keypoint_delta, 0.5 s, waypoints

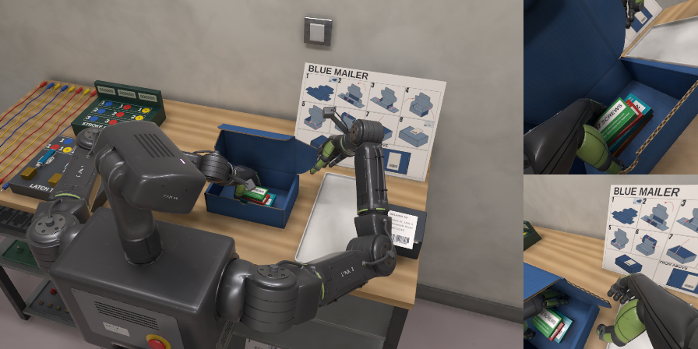R 124 884 1020, -61 79 -7, 22 24 95, 52, tips 15 13 124, 21 80 125, 4 80 125, -13 81 122, -27 83 109. L -73 1002 1013, 2 100 3, -55 3 -83, 96, tips 15 11 123, 21 -102 125, 3 -101 125, -12 -103 122, -28 -101 104. Base. Camera 1868, -2 67 74, 100 3 0

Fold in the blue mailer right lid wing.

R487500467501506509502499510t500500500i500500500m500500500r500500500l500500500 L499511498506499513491500489t501494501i500500500m501498501r500499500l500500500 B500500500
